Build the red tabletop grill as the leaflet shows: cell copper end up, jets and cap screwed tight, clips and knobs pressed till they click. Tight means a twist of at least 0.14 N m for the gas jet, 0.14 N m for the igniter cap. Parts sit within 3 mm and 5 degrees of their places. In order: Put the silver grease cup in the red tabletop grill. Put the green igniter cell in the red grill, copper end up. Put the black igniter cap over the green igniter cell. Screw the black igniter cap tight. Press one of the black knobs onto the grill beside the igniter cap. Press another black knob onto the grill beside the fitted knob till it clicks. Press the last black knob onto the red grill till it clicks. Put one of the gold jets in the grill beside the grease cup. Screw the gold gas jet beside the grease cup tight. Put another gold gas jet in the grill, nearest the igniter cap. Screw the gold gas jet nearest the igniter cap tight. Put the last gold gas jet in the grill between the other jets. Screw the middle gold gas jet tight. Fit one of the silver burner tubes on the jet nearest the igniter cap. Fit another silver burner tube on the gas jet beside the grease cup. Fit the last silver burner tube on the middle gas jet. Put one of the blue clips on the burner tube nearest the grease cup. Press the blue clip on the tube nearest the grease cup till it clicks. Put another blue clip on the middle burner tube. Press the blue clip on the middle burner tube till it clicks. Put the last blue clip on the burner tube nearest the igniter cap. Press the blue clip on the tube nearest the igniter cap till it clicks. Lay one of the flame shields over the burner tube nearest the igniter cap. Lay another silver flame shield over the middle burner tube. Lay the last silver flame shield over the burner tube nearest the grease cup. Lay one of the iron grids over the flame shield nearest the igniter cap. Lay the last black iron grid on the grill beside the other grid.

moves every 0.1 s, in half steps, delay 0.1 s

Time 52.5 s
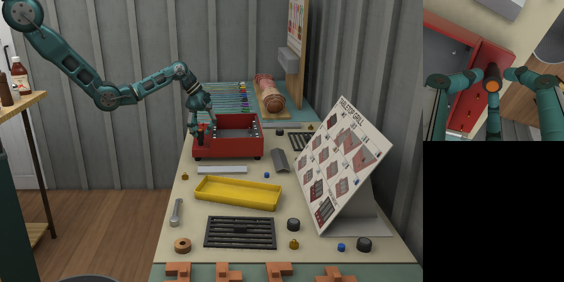C523 R486626577499600500400499503035t500475652i522513653m478513652e409582555

hold
hold
R498500501500500500500
hold
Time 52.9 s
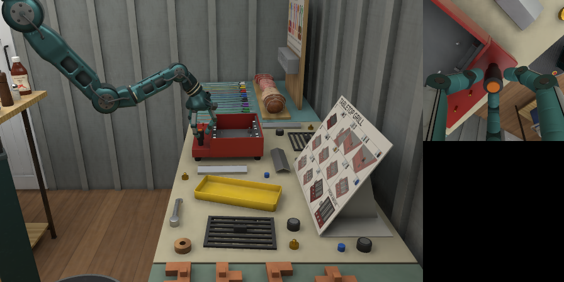C523 R487626577500600500401500485035t500475652i522513653m478513652e409584553

Rt500502500i497498500m502499500
R500500500500504500500t500504500i495497500m504498500
R500500500500508500500
R500500500500516500500t500501500i498499499m501499499
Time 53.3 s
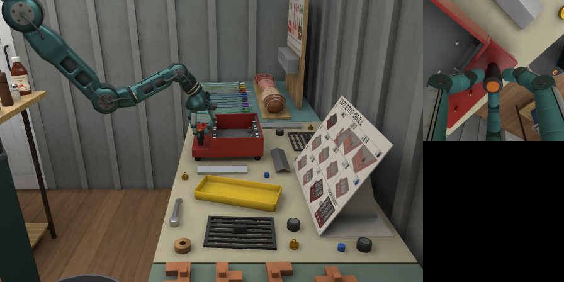C523 R486626577500600500401500486029t500477652i519511653m480511652e408584553

R500500500500530500500t500505498i492495496m508496497
R500500500499558502500t500509496i487493493m512493494
R500500500499584502500t500507497i490494495m509495496
R502500501500598500500t500508497i490494495m510494495
